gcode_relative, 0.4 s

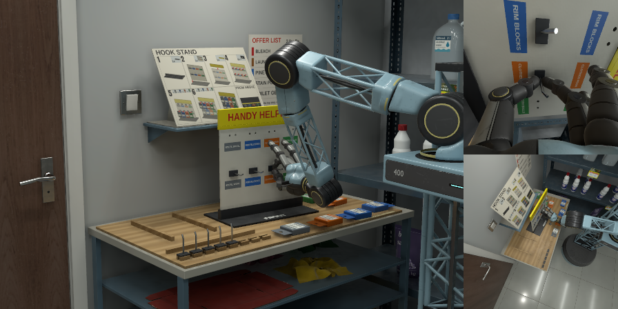R 89 -752 177, 3 -99 11, 0 11 99, 2, tips 0 -14 175, 30 97 176, 0 11 178, -30 96 176. Base. Camera 1481 1243 658, -51 -84 -17, -86 52 0

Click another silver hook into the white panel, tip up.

G91 G1 X-2.3 Y40.1 Z1.4 A4.6 B-0.1 C0.0 S9.9
M100 (thumb) 0.0 -5.1 -0.2
M100 (index) 0.0 2.3 -1.1
M100 (middle) 0.0 6.1 -0.1
M100 (ring) 0.0 2.1 -1.1
